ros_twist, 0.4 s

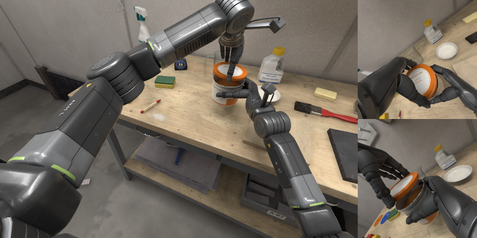R 659 120 1025, 29 94 -17, 96 -28 9, 96, tips 13 -11 123, 20 106 123, 2 103 126, -14 100 122, -28 101 104. L 662 120 1093, 2 -1 -100, -100 -9 -2, 96, tips 16 18 121, 21 -108 123, 4 -110 123, -12 -107 121, -27 -99 105. Camera 93 38 1383, 64 33 -69, 44 -90 -2

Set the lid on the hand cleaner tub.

right_twist: {linear: {x: 0.000, y: 0.002, z: 0.000}, angular: {x: 0.00, y: 0.00, z: 0.00}}
right_gripper: {position: 0.085}
right_thumb: {thumb_x: 0.000, thumb_y: 0.000, thumb_z: 0.000}
right_index: {index_x: 0.000, index_y: 0.000, index_z: 0.000}
right_middle: {middle_x: 0.000, middle_y: 0.000, middle_z: 0.000}
right_ring: {ring_x: 0.000, ring_y: 0.000, ring_z: 0.000}
right_little: {little_x: 0.000, little_y: 0.000, little_z: 0.000}
left_twist: {linear: {x: -0.005, y: 0.002, z: -0.042}, angular: {x: -0.18, y: -0.22, z: 0.00}}
left_gripper: {position: 0.096}
left_thumb: {thumb_x: 0.000, thumb_y: 0.000, thumb_z: 0.000}
left_index: {index_x: 0.000, index_y: 0.000, index_z: 0.000}
left_middle: {middle_x: 0.000, middle_y: 0.000, middle_z: 0.000}
left_ring: {ring_x: 0.000, ring_y: 0.000, ring_z: 0.000}
left_little: {little_x: 0.000, little_y: 0.000, little_z: 0.000}
